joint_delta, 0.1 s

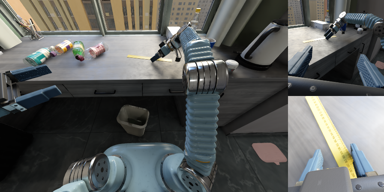R joints -40 40 -59 67 56 72 -77, 655 -88 779, 37 58 -72, 85 -52 1, 60. L joints 8 -44 -20 122 54 77 85, 264 266 925, 63 -77 -7, -77 -62 -11, 94. Torso joints 206. Camera 49 -1 1105, 64 -1 -77, -2 -100 0

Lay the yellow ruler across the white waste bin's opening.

R495496500503483522488501 L500500501499500500501500
